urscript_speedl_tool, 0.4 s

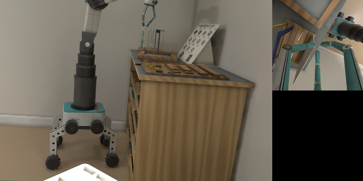R 67 -7 2101, -12 99 0, -99 -12 -2, 22, tips 0 -15 200, 16 9 199, -16 9 199. Base. Camera 1016, 2 23 97, 100 -8 0

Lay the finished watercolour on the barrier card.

speedl(in_tool([-0.220, 0.009, 0.007, 0.19, 0.03, -0.07]), a=5)
rq_move(226)
set_thumb([0.000, -0.012, 0.003])
set_index([-0.004, -0.005, 0.002])
set_middle([0.008, -0.005, 0.002])
set_base([0.000, 0.000, 0.000])
